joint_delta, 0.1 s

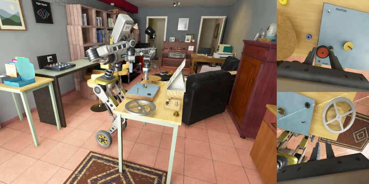R joints 125 70 -98 124 -66 103 22, 320 -270 295, 0 1 -100, 57 -82 0, 17. L joints 95 47 -102 133 -94 82 88, 308 144 122, 0 1 -100, 4 -100 0, 43. Torso joints 286. Base. Camera 837 -1321 581, -36 85 -37, 92 40 2

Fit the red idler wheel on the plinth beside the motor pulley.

L483429506527485502661489 B500500500
